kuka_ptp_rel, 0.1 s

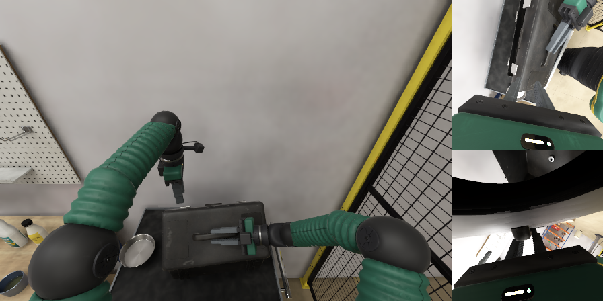R joints 24 44 26 113 78 60 -18, 496 36 250, 14 96 -25, -71 -8 -70, 22. L joints 2 30 13 59 -7 92 -74, 555 151 403, 0 0 -100, -99 -12 0, 34. Torso joints 828. Base. Camera 124 -1 874, 83 -1 -56, -1 -100 0

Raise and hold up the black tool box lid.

R: PTP_REL {A1 0.61, A2 -0.39, A3 -0.17, A4 2.73, A5 2.15, A6 0.79, A7 -7.02}
R: GRIP(0.0)
L: PTP_REL {A1 -0.01, A2 0.12, A3 -0.01, A4 -0.19, A5 -0.01, A6 0.09, A7 -0.02}
